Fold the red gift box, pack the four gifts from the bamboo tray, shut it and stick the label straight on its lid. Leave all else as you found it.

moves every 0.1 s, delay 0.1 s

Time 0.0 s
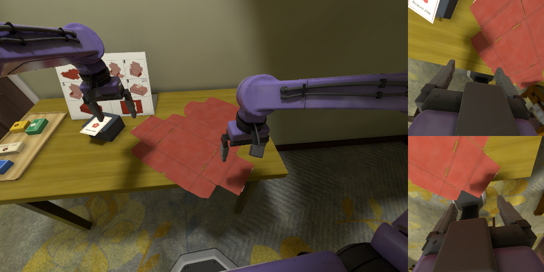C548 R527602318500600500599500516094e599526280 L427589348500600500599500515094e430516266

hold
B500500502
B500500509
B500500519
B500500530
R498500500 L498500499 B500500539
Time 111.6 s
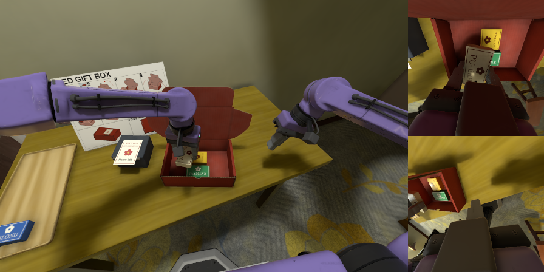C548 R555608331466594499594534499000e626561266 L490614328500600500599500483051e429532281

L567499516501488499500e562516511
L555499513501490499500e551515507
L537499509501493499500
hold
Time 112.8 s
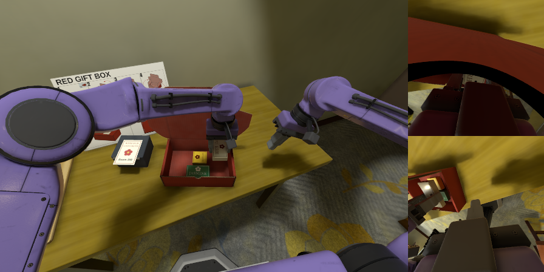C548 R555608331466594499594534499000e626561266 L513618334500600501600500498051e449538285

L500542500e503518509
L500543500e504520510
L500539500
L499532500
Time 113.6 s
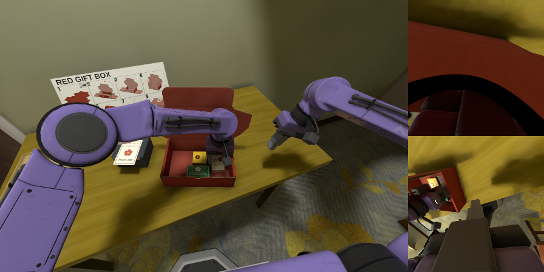C548 R555608331466594499594534499000e626561266 L513637334500600501600500498051e451547289

L500506500500500500505
hold
hold
hold
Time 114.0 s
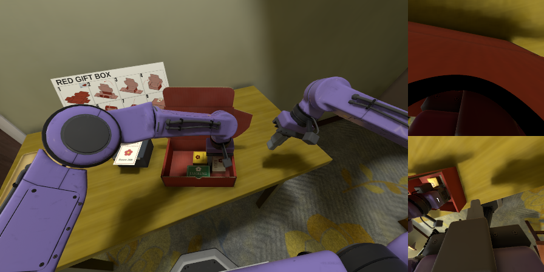C548 R555608331466594499594534499000e626561266 L513639334500600501600500498056e451548289

hold
R500500499 L499487499
R501500499 L499474499
L500454500e492479492
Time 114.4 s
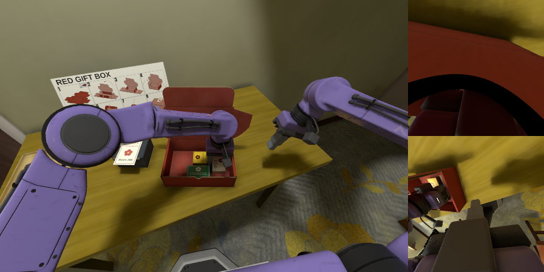C548 R556608331466594499594534499000e627561266 L513636334500600501600500498056e451546288

L499442499e490475489
L492439497500502500500e484472488
L482446495500504500503e477472487
L465463490500508500500e462474488
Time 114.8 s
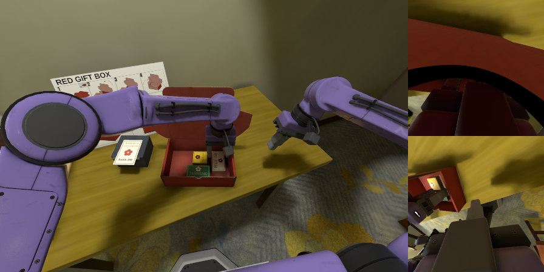C548 R556608331466594499594534499000e627561266 L511619334501600501600500496059e447538285

L448479487500512500500e449478488
L436491483500515500500e438482487
L430498482500517500500e434488485
L428500481499518500500e432492482
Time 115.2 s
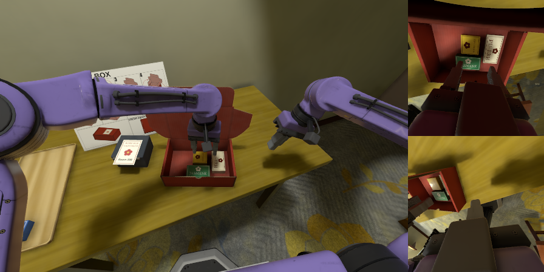C548 R556608331466594499594534499000e627562266 L494614330501600502599499483059e430531281

L427501480499518501503e433497479
L427501480499518501500e434501475
L427502480500518501500e435505472
L427502481500518501500e436509468
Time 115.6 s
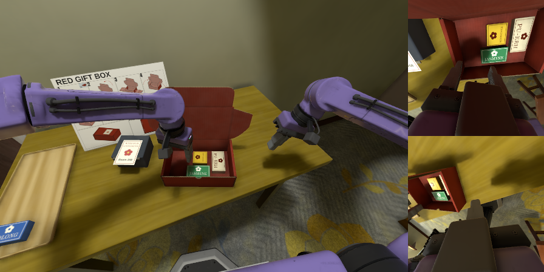C548 R556608331466594499594534499000e627562266 L472614324501600501594499465062e409531274

L427501481500517501500e438513465
L427502481499517501500
L427502481499517501504
L427502481499518501500
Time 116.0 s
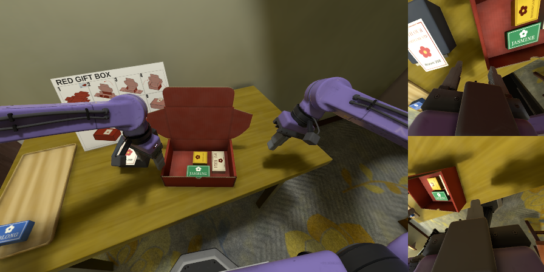C548 R556608331466594499594534499000e627562266 L450614318501600501586500449066e391535263

L428502481500518501500e450528451
L427502481500518501500e454533450
L427502481500518501500e458537448
L427502481500518501500e464539448
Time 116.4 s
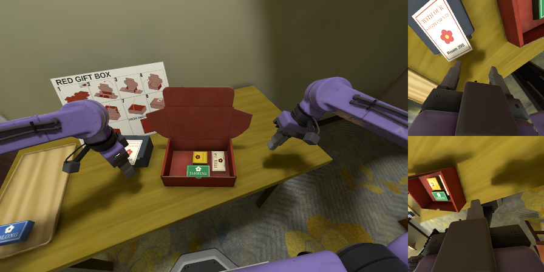C548 R556608331466594499594534499000e627562266 L429614313501600501575500434066e376544248

L427502481499517501503e469542448
L427502481499517501500e475543450
L427502481499517501500
L427503481500518501500
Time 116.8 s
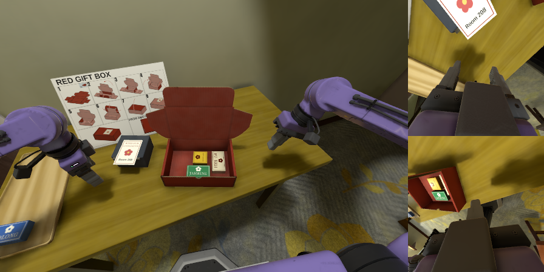C548 R556608331466594499594534499000e627562266 L407614307501600501562500421069e367557232

L427504481500518501500
L427508481500518501500
L428511481499517501500
L428515482499517501500
